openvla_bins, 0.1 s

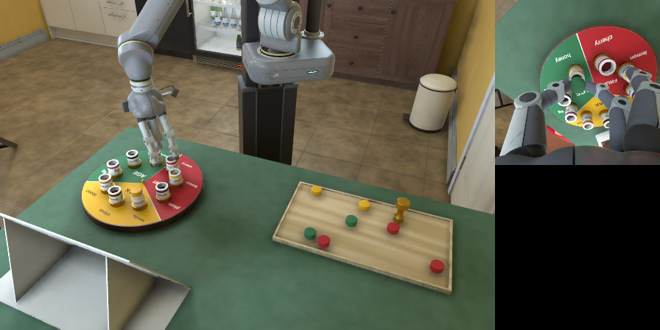R -282 -68 1192, 3 82 57, 53 48 -70, 21, tips 0 -23 174, 30 94 176, 0 21 177, -30 95 176. Base. Camera 769, -1 -80 -60

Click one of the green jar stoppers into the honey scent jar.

128 129 129 128 128 128 10 128 128 128 128 128 128 128 128 128 128 128 128 128 128 128
